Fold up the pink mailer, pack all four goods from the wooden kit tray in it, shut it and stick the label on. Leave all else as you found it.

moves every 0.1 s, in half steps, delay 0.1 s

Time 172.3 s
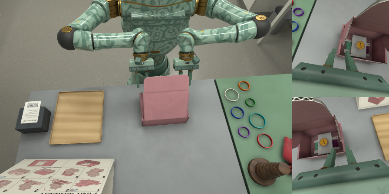C563 R500690362507579439402495483030e424639389 L553692365505582443400500491030e623636404

R524460515496466514500 L588500493532500502500
R522460515494466513500 L579508466529502508500
R523460513493466511500 L551512434522506517500
R522460515495466511503 L525516413515510524496
R523460513495468511500 L514516405511512528500
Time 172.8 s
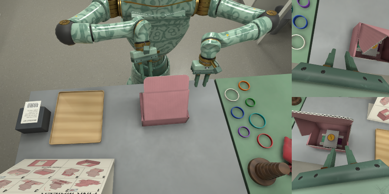C563 R506679366516577439413483455030e425636390 L570693357495593464400493494029e635645413

R523462513492468513507 L514516405508512529488
R525462513492466513500 L514514405506512531500
R527462511495466511507 L512514405506510531492
R529464508495466511500 L512514405508510529500
R530466506495466511507 L508514406508512529495
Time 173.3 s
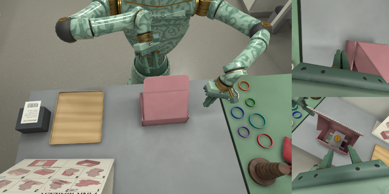C563 R512670369526576441432471432047e427633389 L575697332467591474406467503002e630655406

R530466506495468511500 L498516409506512529500
R530468506495470511507 L477520425507510527500
R532468502493468511500 L441528454507510527500
R532468500493466511507 L411532483509510527500
R533468496495466511500e520514488 L397530499508512529500
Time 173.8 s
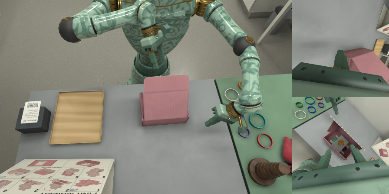C563 R520661370534577446459460418068e431632388 L569703314443581486418443509000e609663393

R530470488495468511507 L396528507507510525500e436538480
R525476479495468511500 L400530509504506517500
R518480470493466511505 L410532507503504508500
R513482463493466511500 L429522505
R507486463493468509500 L449516504
